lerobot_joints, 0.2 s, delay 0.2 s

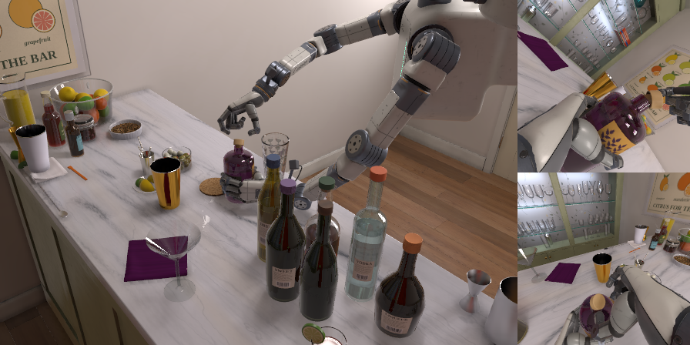R joints 62 27 -83 85 42 -33 82, 534 52 200, -1 62 -79, 100 5 3, 32, tips 16 14 108, 16 79 109, 6 44 75, -10 41 66, -22 40 59. L joints 28 10 -73 32 71 51 75, 544 65 80, 65 -76 0, -76 -65 0, 81, tips 17 9 123, 21 -87 125, 5 -87 126, -13 -88 122, -28 -94 107. Torso joints 813. Camera 361 1308 870, 8 -84 -53, -100 -9 0
{"right_j1.pos": 61.7, "right_j2.pos": 27.4, "right_j3.pos": -82.8, "right_j4.pos": 84.9, "right_j5.pos": 41.6, "right_j6.pos": -33.0, "right_j7.pos": 81.9, "right_grip.pos": 34, "right_thumb_x.pos": 15.8, "right_thumb_y.pos": 14.1, "right_thumb_z.pos": 108.2, "right_index_x.pos": 15.6, "right_index_y.pos": 78.9, "right_index_z.pos": 109.1, "right_middle_x.pos": 6.5, "right_middle_y.pos": 43.9, "right_middle_z.pos": 74.6, "right_ring_x.pos": -9.8, "right_ring_y.pos": 40.7, "right_ring_z.pos": 65.6, "right_little_x.pos": -21.8, "right_little_y.pos": 39.5, "right_little_z.pos": 59.3, "left_j1.pos": 27.9, "left_j2.pos": 10.5, "left_j3.pos": -72.8, "left_j4.pos": 31.5, "left_j5.pos": 71.4, "left_j6.pos": 51.2, "left_j7.pos": 74.9, "left_grip.pos": 85, "left_thumb_x.pos": 16.5, "left_thumb_y.pos": 9.1, "left_thumb_z.pos": 122.9, "left_index_x.pos": 20.7, "left_index_y.pos": -87.4, "left_index_z.pos": 125.2, "left_middle_x.pos": 4.6, "left_middle_y.pos": -87.3, "left_middle_z.pos": 125.8, "left_ring_x.pos": -13.1, "left_ring_y.pos": -88.3, "left_ring_z.pos": 122.3, "left_little_x.pos": -27.5, "left_little_y.pos": -94.4, "left_little_z.pos": 107.3, "t1.pos": 812.7}

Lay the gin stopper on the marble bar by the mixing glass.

{"right_j1.pos": 60.7, "right_j2.pos": 26.1, "right_j3.pos": -82.7, "right_j4.pos": 83.4, "right_j5.pos": 40.2, "right_j6.pos": -32.5, "right_j7.pos": 82.2, "right_grip.pos": 29, "right_thumb_x.pos": 15.8, "right_thumb_y.pos": 18.3, "right_thumb_z.pos": 107.1, "right_index_x.pos": 15.7, "right_index_y.pos": 75.7, "right_index_z.pos": 107.8, "right_middle_x.pos": 6.5, "right_middle_y.pos": 43.9, "right_middle_z.pos": 73.6, "right_ring_x.pos": -9.8, "right_ring_y.pos": 40.9, "right_ring_z.pos": 65.0, "right_little_x.pos": -21.7, "right_little_y.pos": 39.6, "right_little_z.pos": 59.4, "left_j1.pos": 27.9, "left_j2.pos": 10.6, "left_j3.pos": -72.8, "left_j4.pos": 31.7, "left_j5.pos": 71.4, "left_j6.pos": 51.1, "left_j7.pos": 75.2, "left_grip.pos": 70, "left_thumb_x.pos": 12.2, "left_thumb_y.pos": -11.7, "left_thumb_z.pos": 124.8, "left_index_x.pos": 20.6, "left_index_y.pos": -69.3, "left_index_z.pos": 124.0, "left_middle_x.pos": 5.3, "left_middle_y.pos": -76.2, "left_middle_z.pos": 124.2, "left_ring_x.pos": -12.8, "left_ring_y.pos": -83.0, "left_ring_z.pos": 122.2, "left_little_x.pos": -26.4, "left_little_y.pos": -88.0, "left_little_z.pos": 109.9, "t1.pos": 812.7}
